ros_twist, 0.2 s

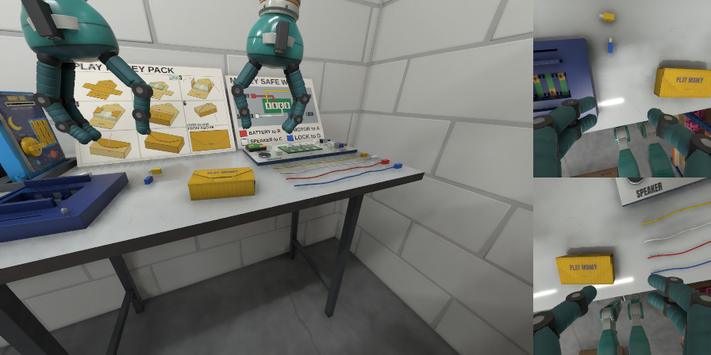R 499 -158 131, 3 9 -100, -19 -98 -10, 60, tips 0 -39 146, 12 38 147, -12 38 147. L 525 80 130, -1 -10 -100, -20 -98 10, 60, tips 0 39 145, 12 -38 147, -12 -38 147. Base. Camera 185 -34 171, 85 -33 -41, -36 -93 0

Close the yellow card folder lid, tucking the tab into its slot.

right_twist: {linear: {x: -0.002, y: -0.006, z: 0.003}, angular: {x: 0.00, y: 0.00, z: 0.00}}
right_gripper: {position: 0.060}
right_thumb: {thumb_x: 0.000, thumb_y: 0.000, thumb_z: 0.000}
right_index: {index_x: 0.000, index_y: 0.000, index_z: 0.000}
right_middle: {middle_x: 0.000, middle_y: 0.000, middle_z: 0.000}
left_twist: {linear: {x: 0.000, y: 0.004, z: 0.001}, angular: {x: 0.00, y: 0.00, z: 0.00}}
left_gripper: {position: 0.060}
left_thumb: {thumb_x: 0.000, thumb_y: 0.000, thumb_z: 0.000}
left_index: {index_x: 0.000, index_y: 0.000, index_z: 0.000}
left_middle: {middle_x: 0.000, middle_y: 0.000, middle_z: 0.000}
cmd_vel: {linear: {x: 0.000, y: 0.000}, angular: {z: 0.00}}
